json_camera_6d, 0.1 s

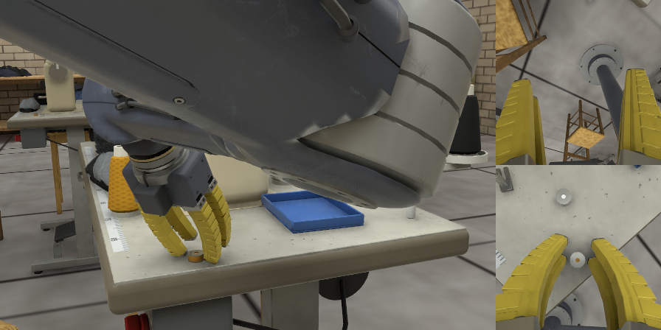R -63 109 698, 25 76 61, 89 7 -45, 31. L -406 -146 622, 2 98 20, 82 10 -56, 110. Camera 1094, -2 -98 -20
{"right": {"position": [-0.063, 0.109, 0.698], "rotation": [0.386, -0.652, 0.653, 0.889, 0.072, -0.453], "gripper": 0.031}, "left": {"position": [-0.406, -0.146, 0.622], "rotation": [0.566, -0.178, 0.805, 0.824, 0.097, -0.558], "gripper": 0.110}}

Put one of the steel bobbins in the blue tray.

{"right": {"position": [-0.063, 0.110, 0.699], "rotation": [0.386, -0.652, 0.653, 0.888, 0.071, -0.454], "gripper": 0.021}, "left": {"position": [-0.406, -0.146, 0.622], "rotation": [0.566, -0.178, 0.805, 0.824, 0.097, -0.558], "gripper": 0.110}}
